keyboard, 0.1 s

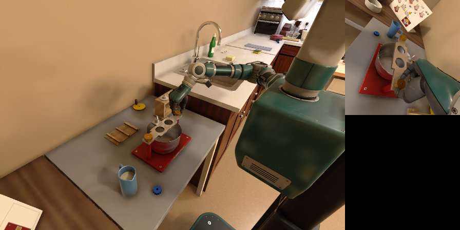R 60 474 694, -1 100 0, -78 0 -62, 16, tips 17 26 124, 15 68 125, 7 45 69, -10 42 62, -22 41 56. Base. Camera 627, 4 58 81, 100 -7 0

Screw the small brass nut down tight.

> thumb -7 2 0 index 6 -2 0
